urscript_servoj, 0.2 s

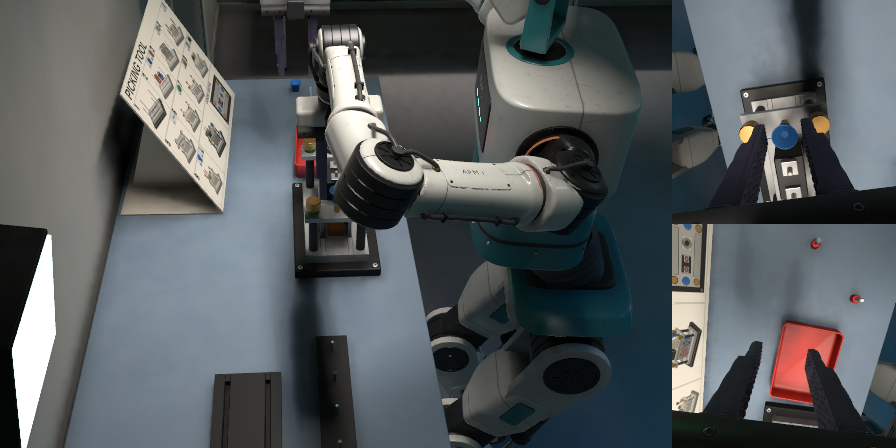R joints 109 51 -93 93 103 -101 -55, 480 -283 177, 0 0 -100, -99 -14 0, 48. L joints 114 32 -93 113 113 -91 -1, 367 94 169, -1 0 -100, 99 14 -1, 38. Torso joints 331. Base. Camera 301 1118 981, 5 -76 -65, -100 -8 2
servoj([1.9036, 0.8857, -1.6241, 1.6145, 1.7927, -1.7626, -0.9654]) # right
rq_move(160) # right
servoj([1.9841, 0.5522, -1.6215, 1.9650, 1.9667, -1.5911, -0.0238]) # left
rq_move(180) # left
set_torso([0.331])
set_base([0.000, 0.000, 0.0000])

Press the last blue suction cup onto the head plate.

servoj([1.8697, 0.9455, -1.6299, 1.5962, 1.7527, -1.7475, -1.0473]) # right
rq_move(154) # right
servoj([2.0229, 0.6197, -1.5827, 1.9850, 2.0073, -1.6484, -0.0503]) # left
set_base([0.000, 0.000, 0.0001])
